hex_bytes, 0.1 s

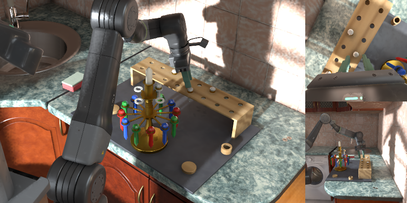R 129 853 1262, 26 97 -4, -13 0 -99, 38. Base. Camera 996, 0 60 80, 100 0 0

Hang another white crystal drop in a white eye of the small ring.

80380C866800800800A7B800800800
